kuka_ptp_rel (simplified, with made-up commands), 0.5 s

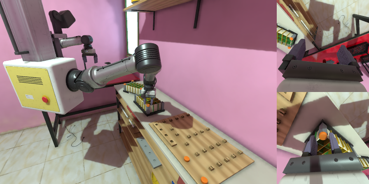R joints 28 118 -56 126 97 -56 14, 257 -537 107, 1 1 -100, -1 100 1, 37. L joints 113 19 -87 99 113 -97 82, 449 12 336, 0 0 -100, 0 100 0, 94. Torso joints 218. Base. Camera -544 -677 557, 88 23 -41, 25 -97 -1

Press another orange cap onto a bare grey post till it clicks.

R: PTP_REL {A1 8.16, A2 11.75, A3 -13.28, A4 -2.26, A5 8.52, A6 2.92, A7 -21.07}
R: GRIP(41.7)
L: PTP_REL {A1 0.01, A2 0.01, A3 0.00, A4 -0.05, A5 -0.01, A6 -0.03, A7 -0.06}
